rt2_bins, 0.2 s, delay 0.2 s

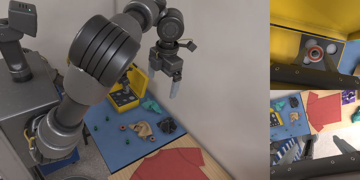R 447 -281 656, 0 0 -100, 0 -100 0, 110. L 646 327 115, 20 0 -98, -1 -100 0, 52. Base. Camera 88 -672 1072, 41 64 -65, 85 -52 3

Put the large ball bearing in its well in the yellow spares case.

0 128 128 128 128 128 128 0 129 128 128 128 128 128 145 128 128 128
